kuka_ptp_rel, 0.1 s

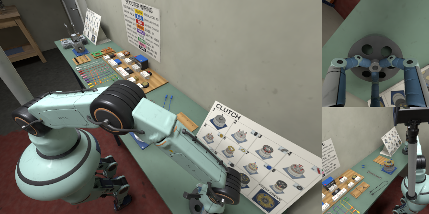R joints 58 57 68 8 51 -83, 318 -541 44, 0 0 -100, 94 35 0, 22, tips 0 -19 131, 15 9 132, -17 9 132. Torso joints 289. Base. Camera 109 -535 736, 41 55 -73, 79 -61 -2

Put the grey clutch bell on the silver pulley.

PTP_REL {A1 0.03, A2 -0.49, A3 0.23, A4 -0.04, A5 0.24, A6 0.02}
GRIP(6.9)
SET_index({index_x -1.0, index_y 0.1, index_z -0.9})
